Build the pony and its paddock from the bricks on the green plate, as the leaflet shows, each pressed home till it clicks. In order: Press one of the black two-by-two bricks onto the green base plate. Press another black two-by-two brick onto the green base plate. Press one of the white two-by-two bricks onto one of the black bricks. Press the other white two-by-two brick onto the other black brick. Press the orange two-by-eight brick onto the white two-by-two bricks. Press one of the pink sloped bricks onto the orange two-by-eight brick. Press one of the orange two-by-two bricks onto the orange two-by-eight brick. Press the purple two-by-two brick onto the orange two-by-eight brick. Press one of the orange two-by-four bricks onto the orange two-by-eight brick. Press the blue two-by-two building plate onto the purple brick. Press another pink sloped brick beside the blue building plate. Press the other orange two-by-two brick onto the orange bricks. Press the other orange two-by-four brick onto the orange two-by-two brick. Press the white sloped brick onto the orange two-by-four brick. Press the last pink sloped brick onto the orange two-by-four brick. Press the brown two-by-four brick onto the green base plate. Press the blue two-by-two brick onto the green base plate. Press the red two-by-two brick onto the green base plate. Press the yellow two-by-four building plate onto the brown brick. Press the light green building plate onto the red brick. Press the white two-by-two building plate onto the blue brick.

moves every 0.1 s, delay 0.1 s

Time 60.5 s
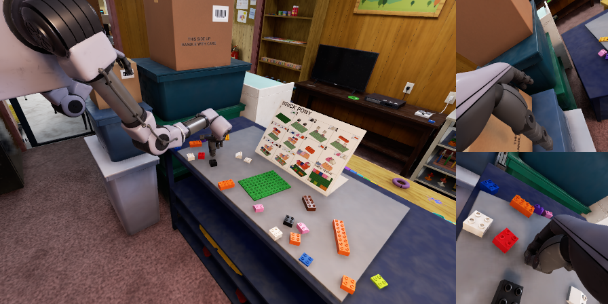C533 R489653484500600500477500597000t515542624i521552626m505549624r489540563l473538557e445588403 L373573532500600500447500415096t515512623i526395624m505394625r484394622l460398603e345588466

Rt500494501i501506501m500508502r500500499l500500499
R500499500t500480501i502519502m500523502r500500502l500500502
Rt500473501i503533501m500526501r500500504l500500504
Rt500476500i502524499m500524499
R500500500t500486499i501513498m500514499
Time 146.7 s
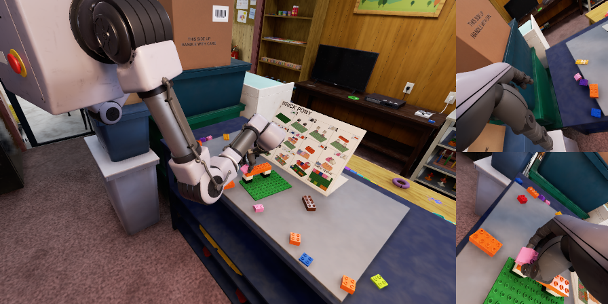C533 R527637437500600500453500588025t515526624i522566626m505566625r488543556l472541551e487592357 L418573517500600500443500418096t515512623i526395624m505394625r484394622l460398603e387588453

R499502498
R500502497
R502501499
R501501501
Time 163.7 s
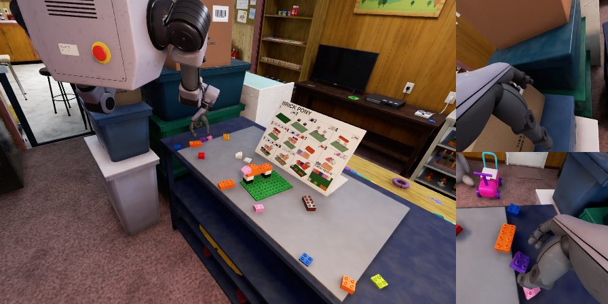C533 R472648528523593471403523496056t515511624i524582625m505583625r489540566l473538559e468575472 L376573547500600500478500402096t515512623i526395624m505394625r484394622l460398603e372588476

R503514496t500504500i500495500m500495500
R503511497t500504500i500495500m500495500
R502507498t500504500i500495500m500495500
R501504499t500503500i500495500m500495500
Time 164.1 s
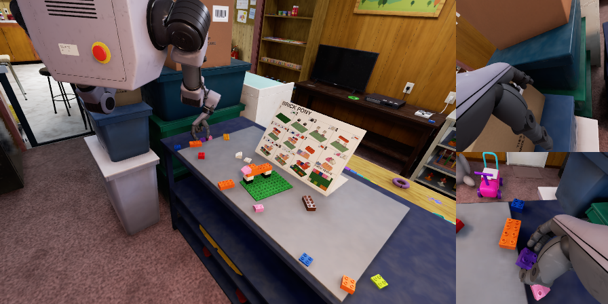C533 R473653525523592470403523496043t515517624i523575625m505576625r489540566l473538559e470574473 L376573547500600500478500402096t515512623i526395624m505394625r484394622l460398603e372588476

Rt500504500i500495500m500495500
Ri500495500m500495500
Rt500504500i500495500m500495500
Rt500504500i500495500m500495500
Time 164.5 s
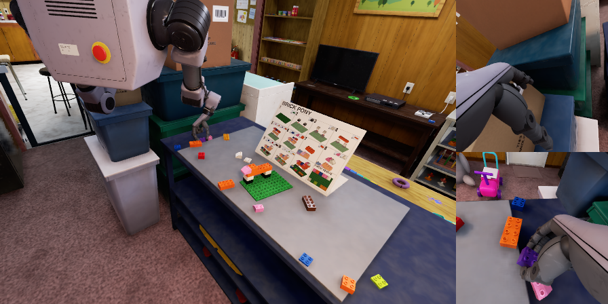C533 R473654525523593470403523496033t515522624i522569625m505569625r489540566l473538559e470574473 L376573547500600500478500402096t515512623i526395624m505394625r484394622l460398603e372588476

Rt500501500i500495500m500495500
Rt501506499i500497499m500497499
Rt502521495i499491497m500492496r500500497l500500498
Rt503534488i499485494m500486493
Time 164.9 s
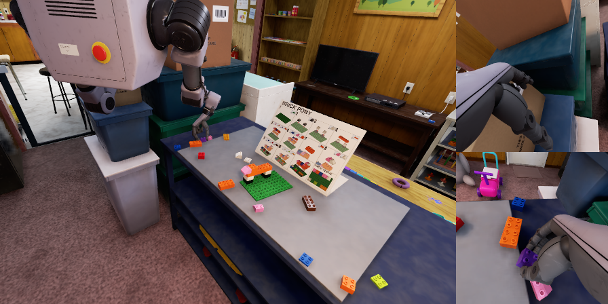C533 R473654525523593470403523496028t515523624i522565625m505566625r489540566l473538559e470574473 L376573547500600500478500402096t515512623i526395624m505394625r484394622l460398603e372588476

Rt504536486i499483494m500485493r500500497l500500497
Rt504536486i498481494m500483493r500500497
Rl500500498
R500499500r500500497l500500498
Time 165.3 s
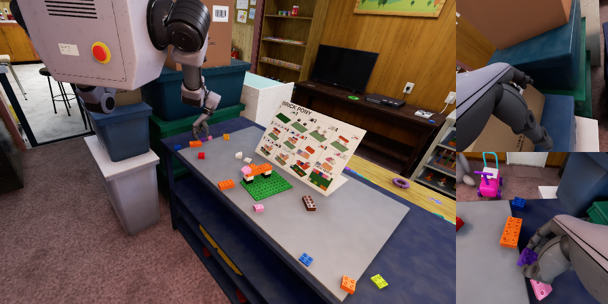C533 R473654525523593470403523496025t515525624i522565625m505566625r489540562l473538556e470574473 L376573547500600500478500402096t515512623i526395624m505394625r484394622l460398603e372588476

R500496500501500501500r500500497l500500498
R500492500503500502500
R501486499505500504500r500501497l500501498
R502482498507499506500
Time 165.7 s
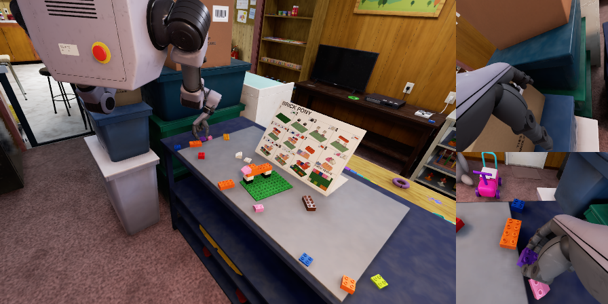C533 R473652525521594473402521497025t514525624i522565626m505566625r489540558l473538554e469576471 L376573547500600500478500402096t515512623i526395624m505394625r484394622l460398603e372588476

R502481498509499507500
R501484498511499508500i498481493r500501499l500501499
R501488498512498509500
R502491498511498509500
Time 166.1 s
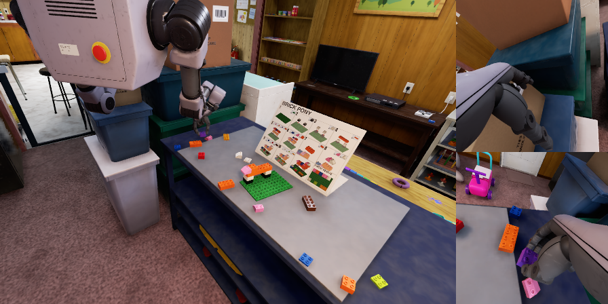C533 R473645525511599487401511497025t514525624i522565626m505566625r488542556l473539552e470583462 L376573547500600500478500402096t515512623i526395624m505394625r484394622l460398603e371588476

R502495498509499508500
R500499499507499506500
R500501500504499504500
R500500500
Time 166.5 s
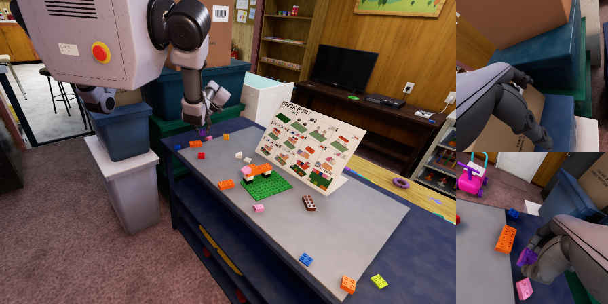C533 R473643525501600500400501496025t514525624i522565626m505566625r488542556l472539551e473587455 L376573546500600500478500402096t515512623i526395624m505394625r484394622l460398603e371588476

hold
hold
B499500499
B496499492
B489497479
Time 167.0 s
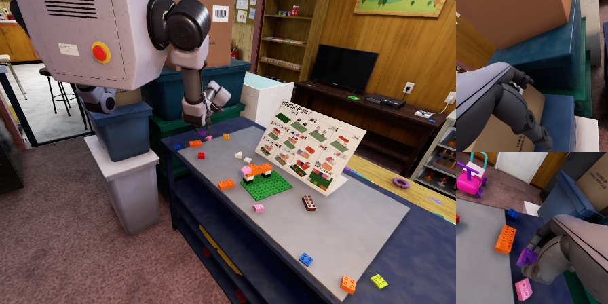C533 R474643525500600500400500496025t514525624i522565626m505566625r488542556l472539551e473587455 L376573547500600500478500402096t515512623i526395624m505394625r484394622l460398603e372588476

B481495463
B473494450
B467493439
B463492430
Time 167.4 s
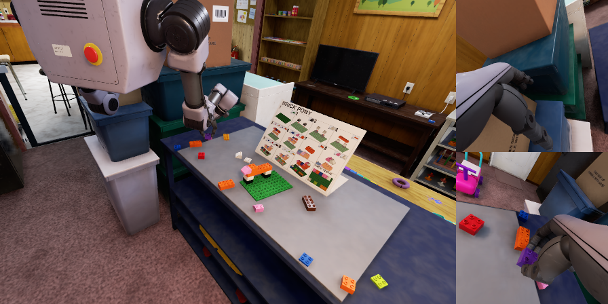C533 R484643512500600500400500505025t514525624i522565626m505566625r488542556l472539551e477587442 L389573543500600500469500405096t515512623i526395624m505394625r484394622l460398603e377588473

B462492427
B461492427
B463492430
B466493435
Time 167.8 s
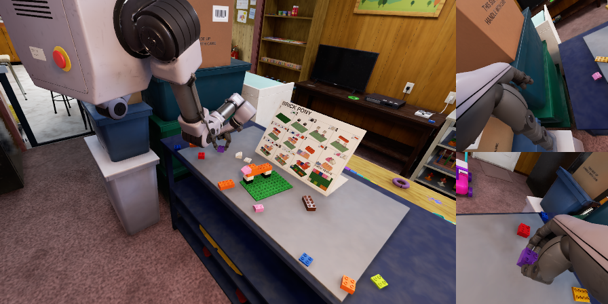C533 R501643479500600500403500526025t514525624i522565626m505566625r488542556l472539551e480587413 L415573530500600500450500413096t515512623i526395624m505394625r484394622l460398603e389588463

R500500501 B471494444
B477495457
B485496471
B493498486
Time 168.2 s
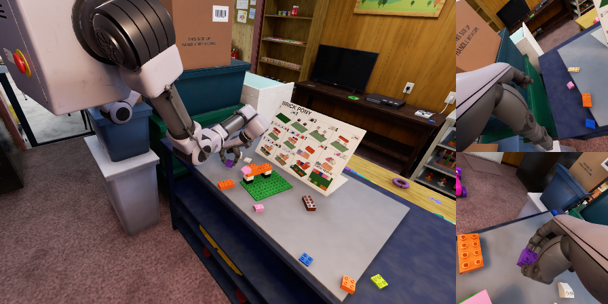C533 R510643452500600500409500542025t514525624i522565626m505566625r488542556l472539551e478587389 L433573515500600500436500423096t515512623i526395624m505394625r484394622l460398603e397588454

hold
hold
hold
hold
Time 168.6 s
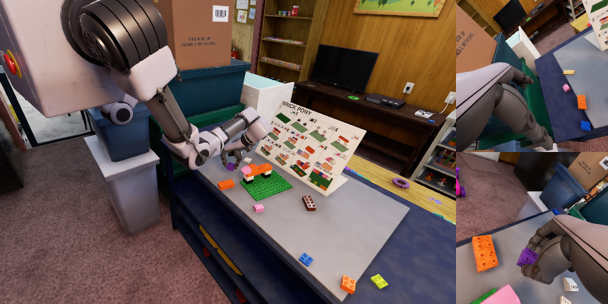C533 R511643448500600500410500544025t514525624i522565626m505566625r488542556l472539551e477587386 L436573513500600500434500425096t515512623i526395624m505394625r484394622l460398603e398588453

hold
R506498501500502500500
R513495503500505500500
R521492508500509500500
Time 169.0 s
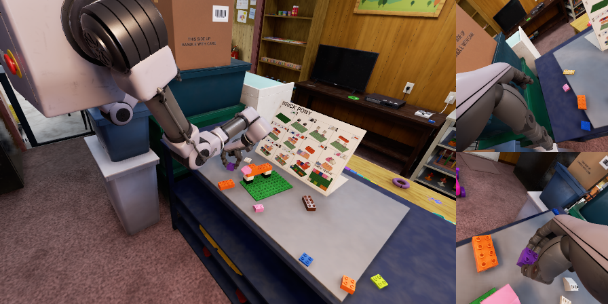C533 R512643448500600500411500545025t514525624i522565626m505566625r488542556l472539551e478587386 L436573513500600500434500425096t515512623i526395624m505394625r484394622l460398603e398588453

R526490516500512500500
R531489524500515500500
R535488528501517499500t506535486r500501500l500501499
R538485523501518499500
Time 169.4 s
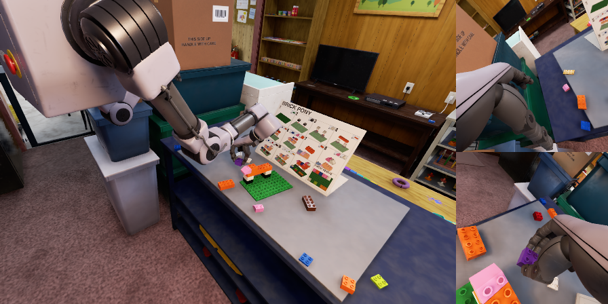C533 R522639454499600499419500559025t514525624i522565626m505566625r488542556l472539551e486583389 L436573513500600500434500425096t515512623i526395624m505394625r484394622l460398603e398588453

R539484511500518500500
R533487487500519500500
R521492467501518499500
R510498460501516499500
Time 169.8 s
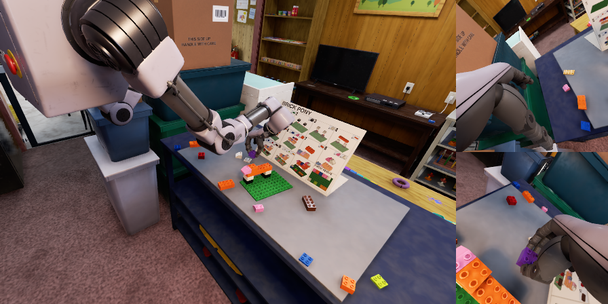C533 R538633459500600500438500578025t516525624i522565626m505565625r488543556l472540551e495578390 L436573514500600500434500425096t515512623i526395624m505394625r484394622l460398603e398588453

R505500467500512500500
R502503479500508500500
R501506488500504500500
R500506494
